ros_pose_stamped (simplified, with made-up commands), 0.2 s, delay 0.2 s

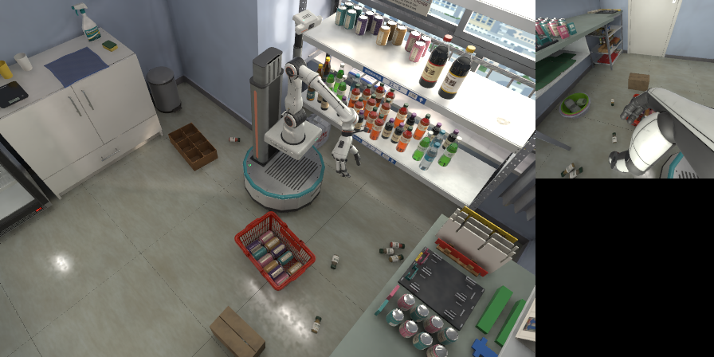R 564 -160 808, 54 9 -84, -14 -97 -20, 77, tips 21 18 176, 33 115 178, 9 116 178, -14 57 94, -31 55 84. Base. Camera 900 -1395 2333, -36 47 -81, 79 61 1
pose: {position: {x: 0.5644, y: -0.1597, z: 0.8076}, orientation: {x: -0.954, y: 0.096, z: -0.274, w: 0.076}}
gripper: {position: 0.0766}
thumb: {thumb_x: 0.0212, thumb_y: 0.0176, thumb_z: 0.1764}
index: {index_x: 0.0332, index_y: 0.1152, index_z: 0.1782}
middle: {middle_x: 0.0093, middle_y: 0.1158, middle_z: 0.1779}
ring: {ring_x: -0.0142, ring_y: 0.0569, ring_z: 0.0938}
little: {little_x: -0.0306, little_y: 0.0550, little_z: 0.0842}
base: {forward: 0.0000, left: 0.0000, turn_left: 0.000}

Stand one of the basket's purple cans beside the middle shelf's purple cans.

pose: {position: {x: 0.5646, y: -0.1595, z: 0.8073}, orientation: {x: -0.954, y: 0.096, z: -0.274, w: 0.075}}
gripper: {position: 0.0768}
thumb: {thumb_x: 0.0213, thumb_y: 0.0175, thumb_z: 0.1764}
index: {index_x: 0.0332, index_y: 0.1154, index_z: 0.1782}
ring: {ring_x: -0.0140, ring_y: 0.0570, ring_z: 0.0937}
little: {little_x: -0.0303, little_y: 0.0550, little_z: 0.0843}
base: {forward: 0.1018, left: 0.0268, turn_left: -0.258}
